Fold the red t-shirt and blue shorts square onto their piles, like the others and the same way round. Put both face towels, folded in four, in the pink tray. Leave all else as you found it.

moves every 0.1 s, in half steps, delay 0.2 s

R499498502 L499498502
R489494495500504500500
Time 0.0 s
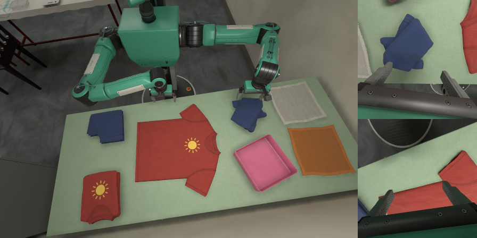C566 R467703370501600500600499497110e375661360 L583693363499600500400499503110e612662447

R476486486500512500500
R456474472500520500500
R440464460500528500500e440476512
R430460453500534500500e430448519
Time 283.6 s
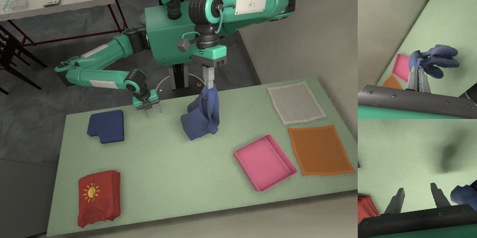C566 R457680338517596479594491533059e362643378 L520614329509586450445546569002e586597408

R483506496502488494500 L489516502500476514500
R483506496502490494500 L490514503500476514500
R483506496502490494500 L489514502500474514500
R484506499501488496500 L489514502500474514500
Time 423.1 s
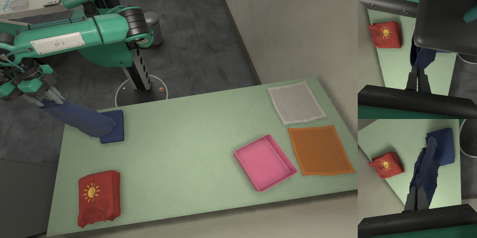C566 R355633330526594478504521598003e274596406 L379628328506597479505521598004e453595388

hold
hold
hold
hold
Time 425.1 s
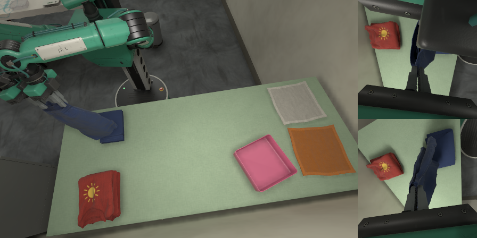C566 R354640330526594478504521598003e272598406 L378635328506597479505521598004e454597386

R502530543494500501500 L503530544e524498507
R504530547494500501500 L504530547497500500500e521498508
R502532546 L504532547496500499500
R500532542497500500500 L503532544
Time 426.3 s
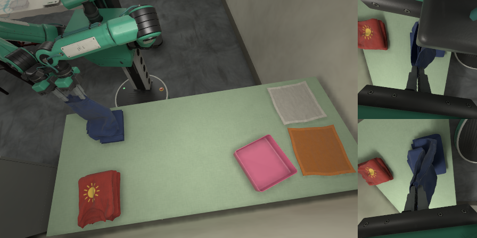C566 R354661353526593473504527596003e260598415 L378657351505596473504527596004e464596390

R502528543502498501500 L505530542502500501500
R502528543502498501500 L503530544503500502500e503500502
R502528543503500502500e501494506 L503530544504498501500
R503528544504500501500e504494505 L505528542
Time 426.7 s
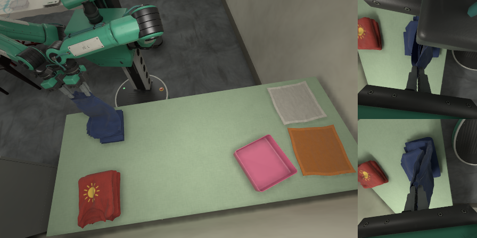C566 R354668361524593473504527596003e259598417 L379664360504596472504527596004e466596390

R505526542 L505526542502500501500
R503522534502498501500 L505522535503500502500
R502514526 L502514526
R501508516502500501500 L502508514
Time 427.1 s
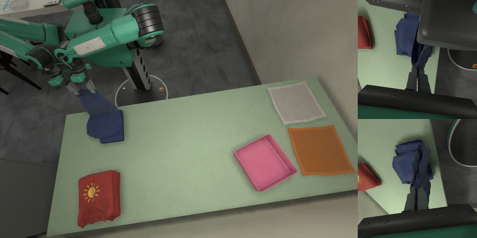C566 R355675371524594475503525597003e259596419 L379671369503597475503525597004e467596391

hold
hold
hold
hold
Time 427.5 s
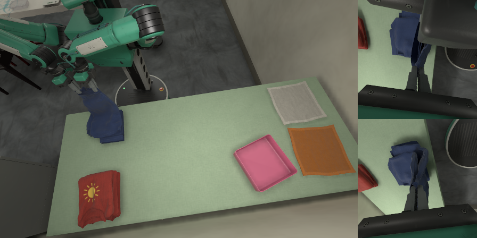C566 R355676373524594476502524597003e260596419 L380673372503597476502524597004e467596391

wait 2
R504498491503500500500 L503498492503500500500
R509500480507498500500 L507500480507498500500
R513502468513496502500 L511504466513496502500
R515504457517496504500 L516506460517496504500
R517506455518498503500 L515508457517498504500e518532478
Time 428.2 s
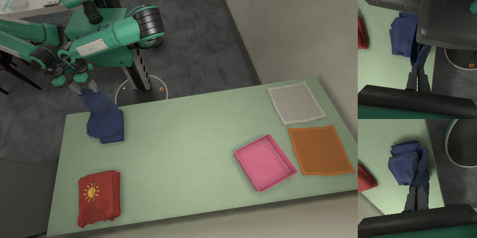C566 R356676371524595478502522598003e260597417 L380673370503598478502522598004e468598390

R515508457518498503500 L515510457518498503500e512530479
R514508459518496503500 L515512461518496503500
R514508459518496503500 L515512461518496503500
R516512460518496503500 L513514460518496503500
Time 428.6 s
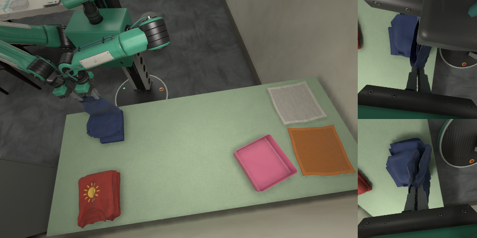C566 R359678362522597491499509600003e266602407 L383675360501600491499509600004e471604385

R515514461517496504500 L513518460517496504500
R513520460517496504500 L512524465517496504500
R513522460515496503500 L512526465517496504500e500534478
R512526462514496505500 L512530465517496504500
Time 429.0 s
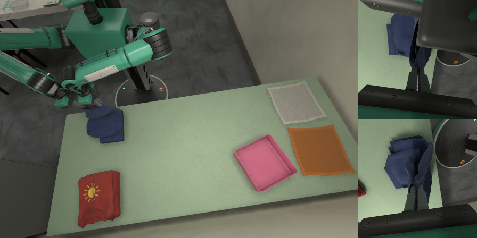C566 R362681353520598505496496600003e273607397 L386678352499600504496496600004e473612380

R511530464515496506500 L511532466517496504500
R511532466517498504500 L512534469515496506500
R510532468517498504500 L509534470515496506500
R509530470514496505500 L510536472515496503500
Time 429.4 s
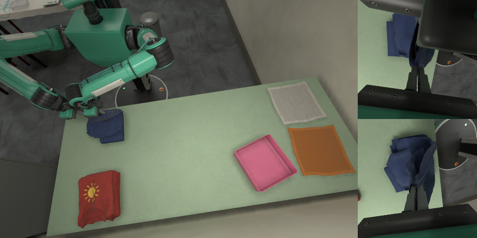C566 R364686344516597517493484598003e281614388 L389685344495599516494484598004e474619376

R509532470514496505500 L508536474515496503500e488534479
R509536470515496503500 L508538474515496503500
R508536471515496503500 L507538473514496505500
R508538474514496505500 L507540476514496505500
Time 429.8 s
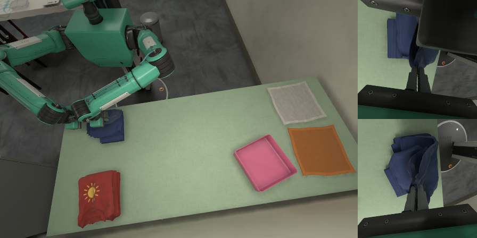C566 R367694337512595529492472596003e290622380 L391693337492596527491472596004e473627372

R507540476514498505500 L508542479515498503500
R508540479512498504500 L505544482515498503500
R504540481513498502500 L504544483515496503500e481540482
R504542483513496502500 L505544486512496504500e483540483
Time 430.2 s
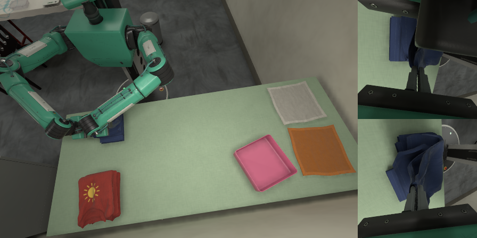C566 R369702331509592539490462592003e299632374 L393702332488592537490462592004e471636368

R505544486512496504500 L504544488512498504500e481540485
R505546489512496504500 L502548490512498504500
R502544490512498504500 L502546490510496502500
R501538491509498504500 L502540494509498501500
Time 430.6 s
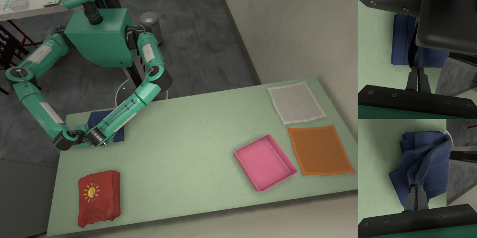C566 R370711327506587548489453587003e308642370 L394712328485587546489452587004e469644365

R501526496506498502500 L501526498506498502500
R499512502 L499512502
L499502502502500501500
R498498503
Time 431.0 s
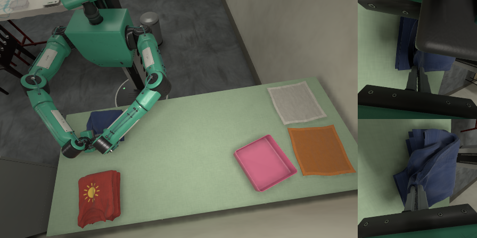C566 R371719324503584555489446583003e315651369 L395721326483584552489446584004e467651363

hold
hold
hold
R498498503502500501500 L497498505
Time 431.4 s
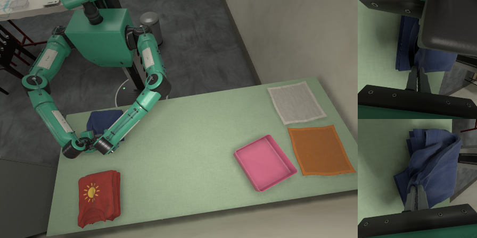C566 R371720324503584555489446583003e315652369 L395721326482583552489446583004e467652363

R495500504 L495496504
hold
R498498503
hold
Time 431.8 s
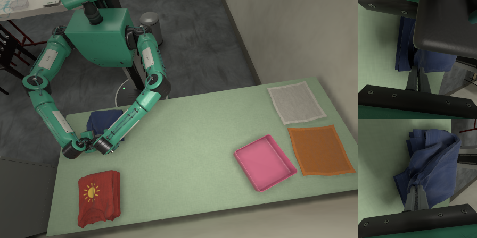C566 R370720324503583555489445583003e316652368 L395721326482583552489446583004e466652363

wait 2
R499506502503500500500 L500506500503500500500
R500512500504500501500 L500514500506500499500
R500516500507500500500 L501520498507500500500
R500516500507500500513 L501518498507500500513e480516493
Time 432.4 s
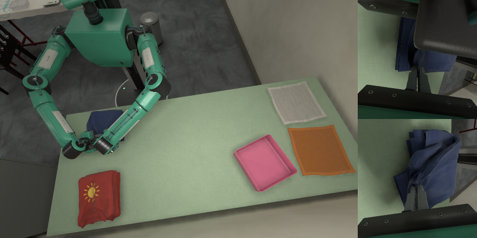C566 R370721324503583556489445583003e316653368 L395721326482583553489445583004e466652363

hold
L499500502
hold
hold
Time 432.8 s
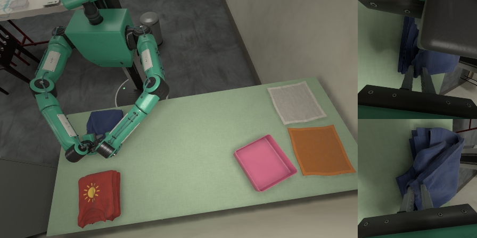C566 R370724323503580559489441580016e320658368 L395725325482581556489441580017e464655362

hold
hold
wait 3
R497484490500500500503 L501484491500500500503
R498466479497500500506 L505466479500500500505
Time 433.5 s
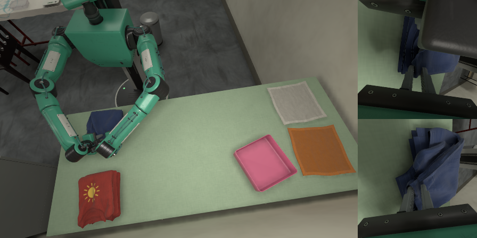C566 R370724324503581559489441580016e320658368 L395725325482581556489441580017e464655362

R496452471493496500500 L511450474495498497500
R493446471487492498504 L515446479490494490505
R488448475480486498500 L519444484481492485500
R482454480472482498505 L519452491477490481504e512446514
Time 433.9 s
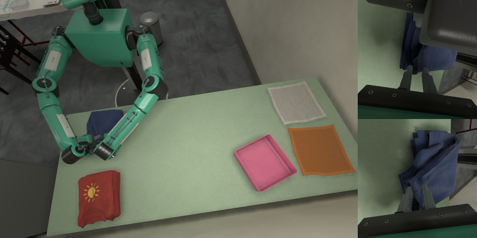C566 R370718319502582558489443581022e324657369 L396720322483581556488442581022e463653362

R475460483471480497500 L520456492474490482500e513440516
R473460486471480497504 L522456493474488482505
R470460491472478495500 L525454496475488483500
R468456497475476494504 L526454501478488487504
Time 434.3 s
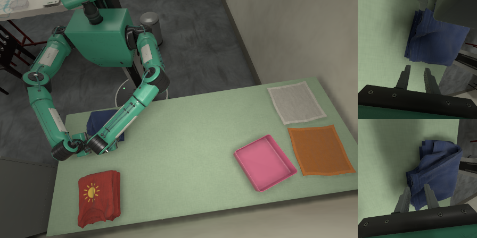C566 R367709314498590542477458588031e319646370 L400709319489590541477457587031e466641365

R462452505477474494500e443438521 L529450515478488490500
R457448516479472492504e433438526 L529448528479488492504
R448448525480472493500 L532446545479490495500
R442448530480470493504 L534446556479490495504e558452553
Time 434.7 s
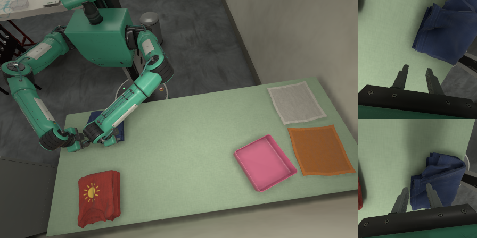C566 R361700313495597524461476589039e307632373 L406700319496597525465476590040e473630370

R435446537481470492500 L536444567479488495500e560450561
R433444543481472492500 L536446574481488496500e558456563
R441454539485478494500 L530456565483490496500
R457466531489484495500 L523466550488494496500
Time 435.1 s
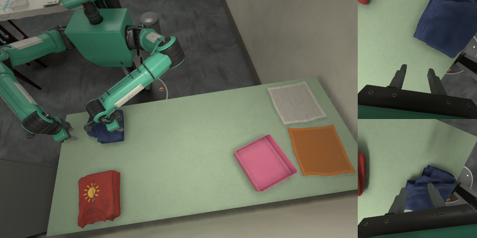C566 R349689318497600509441491581047e288620382 L413689329498600509457491590048e485619382

R476484517494490498500 L513484526
R491494506500496500503
hold
hold
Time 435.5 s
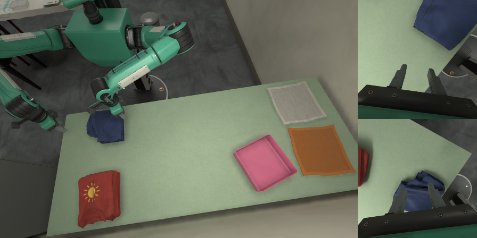C566 R340682325500600499431501573047e274615391 L418682340500600499453500588048e494615392

hold
hold
hold
R513508495 L496506509500494500500
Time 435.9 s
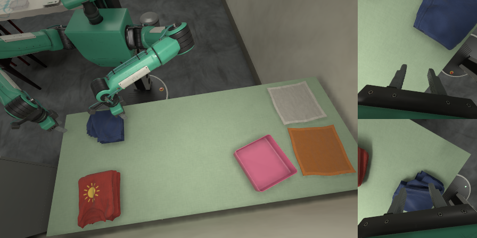C566 R340682324500600500431500573050e274615390 L418682340500600500453500588048e494615392

R531516487498498499500 L490516518500488500500
R552528478500496500500 L484528526500484500500
R566536473500496500500 L481536533500480500500
R572540470500496500500 L479538537500478500500e487496494
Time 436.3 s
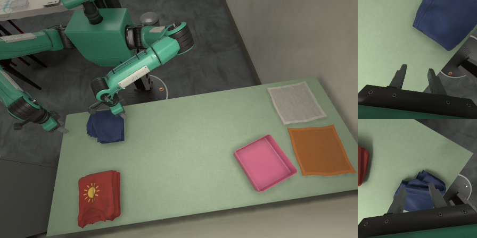C566 R343684323500600500431500572050e277616389 L417684341500600500449500586048e494615391

R574538471497494500500 L478540538500476500500e486494492
R574538471497494500500 L476538537500476500500e484494491
R568536472498496499500 L479536537500478500503
R558532477498496499500 L481530531500482500500
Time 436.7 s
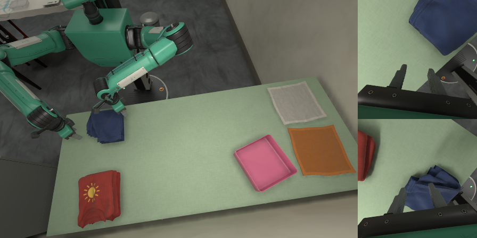C566 R357692317500600500429500570050e291621381 L413692348500600500436500577048e492614391

R540522484 L487522522500488500500
R522510493 L492510514500494500500
L495502507
hold
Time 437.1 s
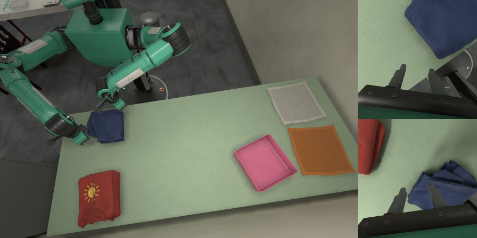C566 R370699311500600499427500568050e303627376 L410699354500600500427500568051e489613389

hold
hold
hold
B501501501
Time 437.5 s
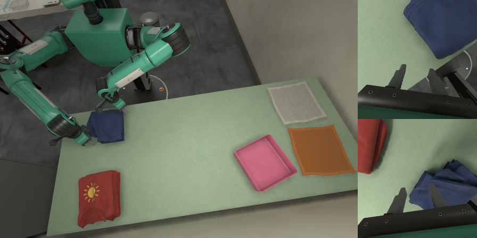C566 R371699311500600499427501568050e304628375 L409699355500600500426500567051e489613389

B503506505
B507513511
B510520518
B514526524
B517532530
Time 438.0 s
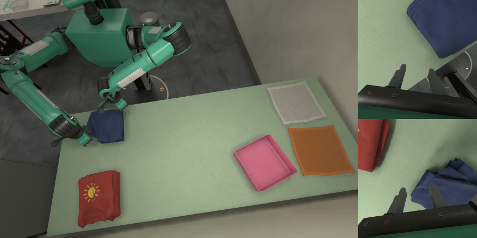C566 R375699310500600499426501567050e308628373 L413699354500600500425500566051e493613389

B520538535
B522544540
B524549545
B526553549
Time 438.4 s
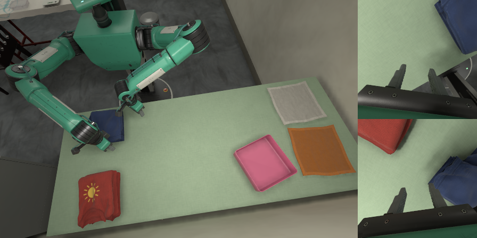C566 R402699302500600499420501560050e330628359 L436699349500600500420500560051e513613391

B529557553
B530561556
B531564559
B532566560
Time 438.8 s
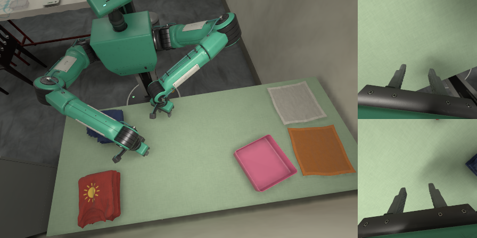C566 R448699296500600499413501549050e368628342 L475699347500600500412500548051e545613399

B533566560
B533567561
B533567562
B532566560
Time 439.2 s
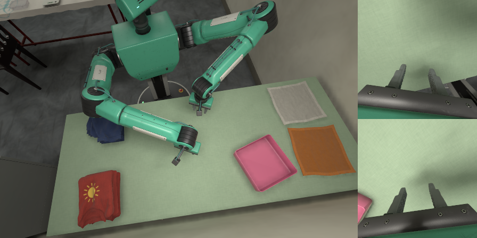C566 R506699296500600499405500533050e419628328 L524699351500600500405500532051e583613415

B530563558
B530562557
B528558553
B527555551
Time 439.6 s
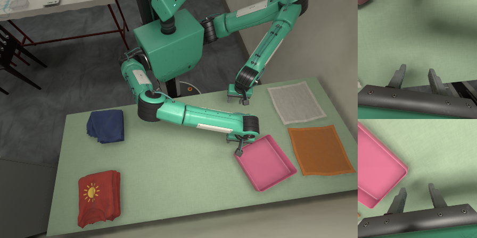C566 R564699307500600499401500515050e473628323 L572699364500600500401500515051e619613438

B525549546
B523545542
B521540536
B518535532
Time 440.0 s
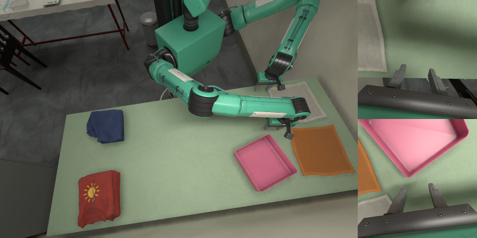C566 R610700324500600499400500500050e517628326 L609699382500600500400500500051e645613461

B515528526
B511521520
B508514513
B504508507
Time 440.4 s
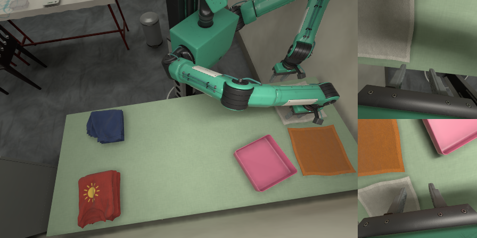C566 R639700339500600499400500491050e546628332 L632699396500600500400500490051e660613478

L496498499
hold
R497498500
hold
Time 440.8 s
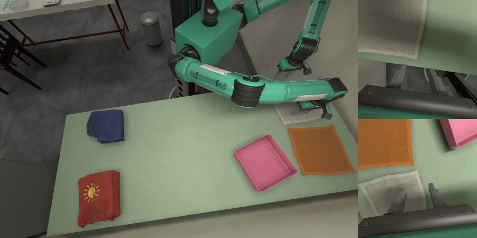C566 R646699343501600499401500488050e553628333 L638699400500600500401500488051e664613483

hold
hold
hold
R496512502 L497512500
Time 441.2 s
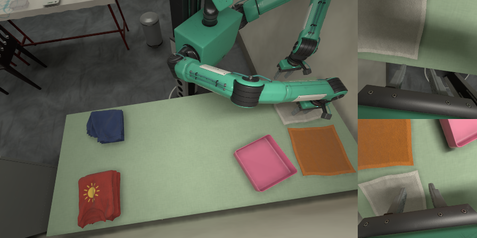C566 R646699343501600499401501488050e554628334 L638699400500600500401500488051e664613483

R498526503 L497528500
R498546506501500498500 L496546502500500497500
R497558508501498496500 L496556499501500496500e514530476
R496564509 L494562501501500496500e522546476
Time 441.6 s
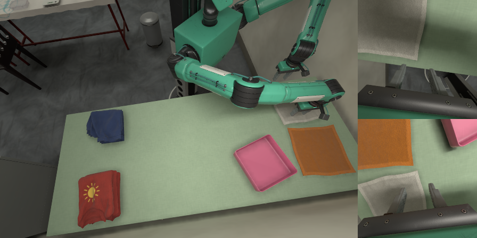C566 R646703343501600499401501488050e554629333 L638703400500600500401500488051e665615482

R497562508501500496500 L496562502
R498564510 L496564502500500497500
R496564509 L494564501501498496500e516542474
R496564509502498497500 L494562501499498494500e519556477
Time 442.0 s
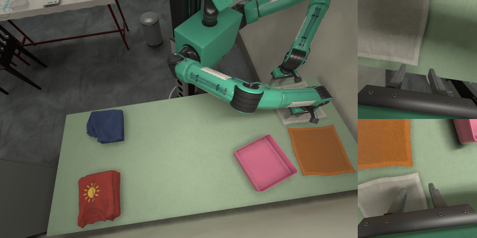C566 R646717345503600500401503488050e555635332 L637717401502600501401502488051e668622478

R499560509501498496500 L497560500
R497550508 L496550502500500497500
R498534506 L496534502
R496518502501500498500 L497516500
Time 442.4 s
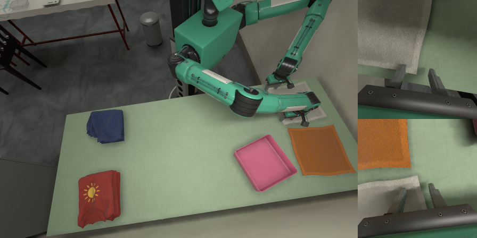C566 R646730347505600501401505487050e556641330 L637730401505600501401505487051e671631474

hold
hold
L497498500
hold
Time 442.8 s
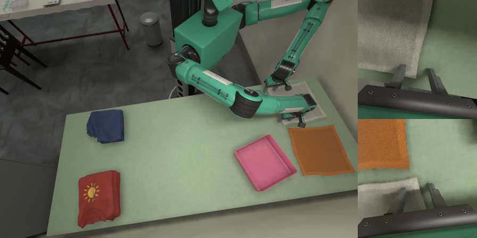C566 R646734347506600501401506487050e557644330 L637734401506600501401506487051e672634472

R499500502 L499502502
R499504502 L500504500
R497506500 L498504499
R498506499 L497504500
R498506499 L497504500
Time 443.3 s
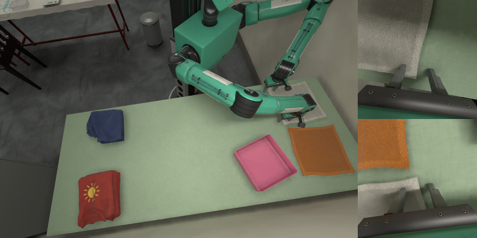C566 R646735348506600501401506487050e557644330 L637735401506600501401506487051e672634472

R499506502 L497504500
R497504500 L498504499
R497504500 L499504502
R497506500 L499504502
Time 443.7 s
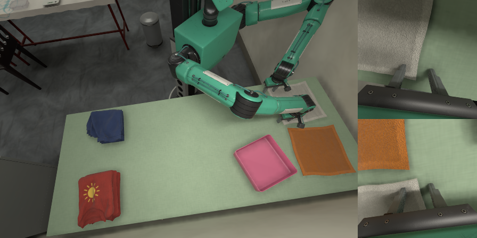C566 R646736347506600501401506487050e557645330 L637736401506600501401506487051e672635471

L497504500
L498504499
hold
hold
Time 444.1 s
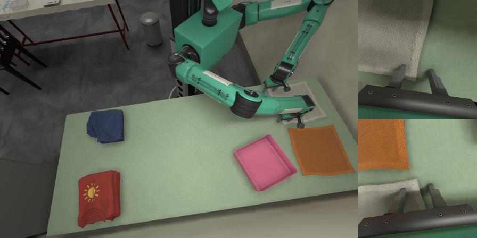C566 R646736347506600501401506487050e558646330 L637737401506600501401506487051e672636471

R500506500500500500496 L500502500500500500495
hold
R502504501500498497495 L502502501500500497497
R504504501 L504504501
R504504501500500497496 L504504501501500498496
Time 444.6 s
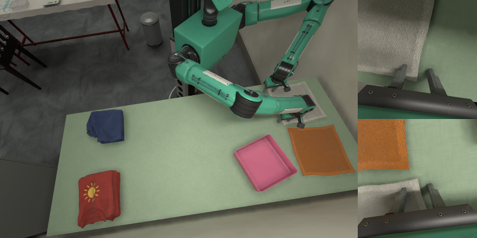C566 R646736347506600501401506487043e558646331 L637737401506600501401506487043e672636471

L507504500501500498500
R504506501501500498496 L507504500500500497496
R506504502 L509504501
R506504502500500497496 L506504502501500496495
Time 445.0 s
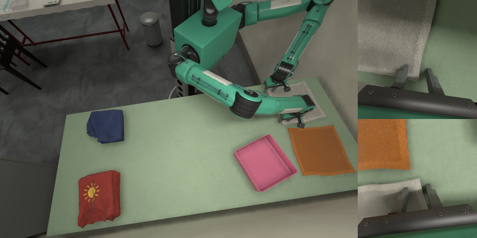C566 R647736347507600501401507487036e558646331 L637737401507600501401507487037e672636471

R506504502 L509504501
R504504501501500496495 L506504502501500496496
R506504502501500496500 L509504501501500496500
R506506502501500496497 L508504503501500496496
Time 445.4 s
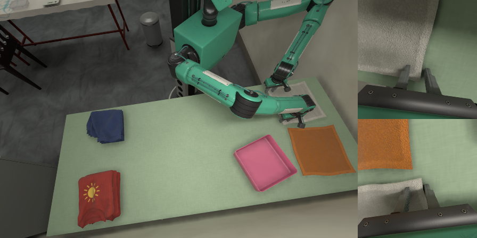C566 R648736348508600501401508487028e558646331 L638737401508600501401508487029e672636471

R506504502499500494500 L509504501500498493500
R506504502500500493495 L508504503500498493496
R508504503500500493500 L509504501500500493500
R506504502502500494496 L509504501501500491495
